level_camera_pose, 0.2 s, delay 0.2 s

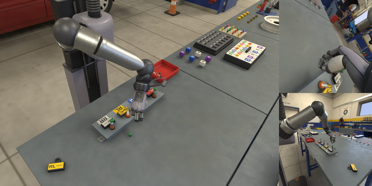R 28 602 510, -1 100 1, -24 1 -97, 7, tips 13 28 104, 20 46 105, 6 49 105, -8 36 47. Base. Camera 1524, 3 68 74, 100 -4 0
R507651378499600501476501403007t500500500i500500500m500500500r500500500 B500500500

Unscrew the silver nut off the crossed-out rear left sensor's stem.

R507663378500600500445500416000t500511497i499496499m500494497
